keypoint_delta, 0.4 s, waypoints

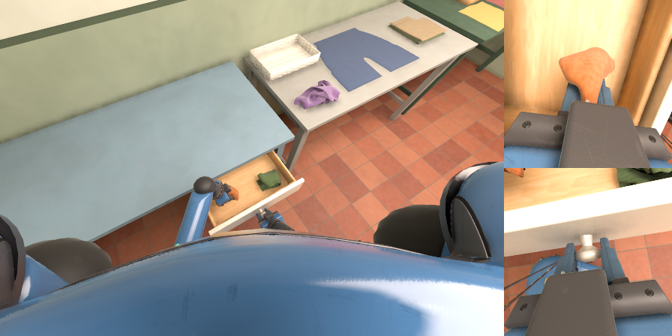R 51 878 196, -33 76 55, 86 1 51, 35. L -109 832 267, 25 96 15, 51 0 -86, 19. Base. Camera 1581, 0 90 45, 100 0 0

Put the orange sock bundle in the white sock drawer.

R501500500532501519471500483 L555544534496500508506499492 B500500500
